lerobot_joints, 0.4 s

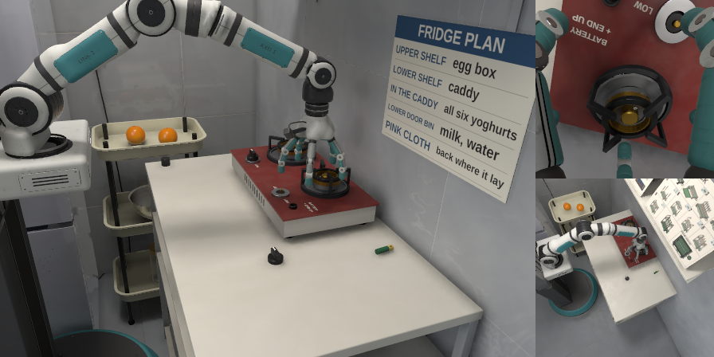R joints 11 49 67 0 64 -70, 720 -131 156, 0 0 -100, 52 85 0, 150, tips 0 -83 147, 79 -26 146, 49 67 147, -49 67 147, -79 -26 147. Torso joints 697. Base. Camera 236 -1107 626, 31 85 -42, 94 -34 2
{"j1.pos": 11.4, "j2.pos": 48.6, "j3.pos": 66.9, "j4.pos": 0.2, "j5.pos": 64.5, "j6.pos": -70.1, "grip.pos": 95, "thumb_x.pos": 0.0, "thumb_y.pos": -83.0, "thumb_z.pos": 146.6, "index_x.pos": 79.1, "index_y.pos": -26.0, "index_z.pos": 146.5, "middle_x.pos": 48.6, "middle_y.pos": 67.2, "middle_z.pos": 146.9, "ring_x.pos": -49.1, "ring_y.pos": 67.0, "ring_z.pos": 146.5, "little_x.pos": -79.1, "little_y.pos": -25.8, "little_z.pos": 146.7, "t1.pos": 696.7, "forward.pos": 0.0, "left.pos": 0.0, "turn_left.pos": 0.0}

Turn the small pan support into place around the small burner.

{"j1.pos": 7.7, "j2.pos": 59.1, "j3.pos": 47.7, "j4.pos": 0.0, "j5.pos": 72.8, "j6.pos": -55.5, "grip.pos": 95, "thumb_x.pos": 0.0, "thumb_y.pos": -82.6, "thumb_z.pos": 146.7, "index_x.pos": 79.0, "index_y.pos": -26.1, "index_z.pos": 146.6, "middle_x.pos": 48.5, "middle_y.pos": 67.2, "middle_z.pos": 147.0, "ring_x.pos": -49.2, "ring_y.pos": 66.9, "ring_z.pos": 146.6, "little_x.pos": -79.0, "little_y.pos": -25.9, "little_z.pos": 146.7, "t1.pos": 696.7, "forward.pos": 0.0, "left.pos": 0.0, "turn_left.pos": 0.0}
